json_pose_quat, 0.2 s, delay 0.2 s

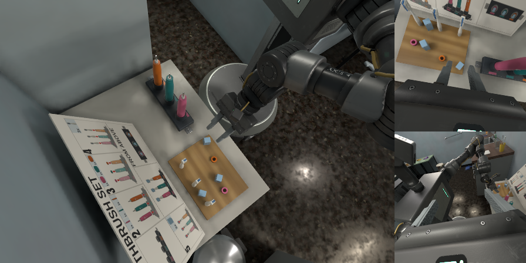R 351 -138 1288, -28 89 -35, 96 29 -5, 110. L 527 292 879, 56 6 -83, 11 -99 1, 38. Base. Camera 754 426 1500, -27 -24 -93, -87 49 12
{"right": {"position": [0.351, -0.138, 1.288], "rotation": [0.468, -0.501, -0.652, -0.325], "gripper": 0.110}, "left": {"position": [0.527, 0.292, 0.879], "rotation": [0.014, -0.954, -0.055, -0.295], "gripper": 0.038}, "base": [0.000, 0.000, 0.000]}

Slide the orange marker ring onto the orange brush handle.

{"right": {"position": [0.350, -0.138, 1.288]}, "left": {"position": [0.536, 0.346, 0.850], "rotation": [0.020, -0.952, -0.067, -0.298]}}
